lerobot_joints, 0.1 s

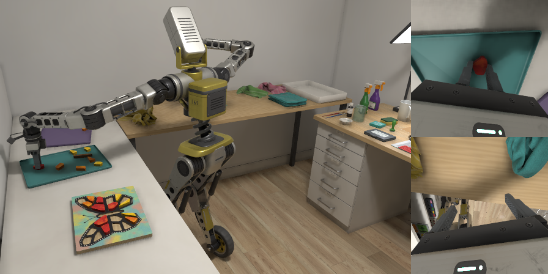R joints -8 110 27 121 -64 95 -142, 321 -337 257, 0 0 -100, 0 -100 0, 110. L joints 25 77 -24 54 80 -84 30, 338 671 29, 1 0 -100, 87 -50 1, 30. Torso joints 393. Base. Camera -1119 1179 750, 62 -68 -39, -74 -67 1
{"right_j1.pos": -8.0, "right_j2.pos": 110.1, "right_j3.pos": 26.7, "right_j4.pos": 120.6, "right_j5.pos": -63.7, "right_j6.pos": 94.5, "right_j7.pos": -142.1, "right_grip.pos": 100, "left_j1.pos": 25.2, "left_j2.pos": 77.1, "left_j3.pos": -23.8, "left_j4.pos": 54.0, "left_j5.pos": 79.7, "left_j6.pos": -84.4, "left_j7.pos": 29.8, "left_grip.pos": 28, "t1.pos": 393.1, "forward.pos": 0.0, "left.pos": 0.0, "turn_left.pos": 0.0}

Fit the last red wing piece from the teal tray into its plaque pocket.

{"right_j1.pos": -8.0, "right_j2.pos": 110.1, "right_j3.pos": 26.7, "right_j4.pos": 120.6, "right_j5.pos": -63.7, "right_j6.pos": 94.5, "right_j7.pos": -142.1, "right_grip.pos": 100, "left_j1.pos": 24.7, "left_j2.pos": 79.0, "left_j3.pos": -23.0, "left_j4.pos": 55.8, "left_j5.pos": 80.8, "left_j6.pos": -85.6, "left_j7.pos": 30.7, "left_grip.pos": 23, "t1.pos": 393.2, "forward.pos": 0.0, "left.pos": 0.0, "turn_left.pos": 0.0}
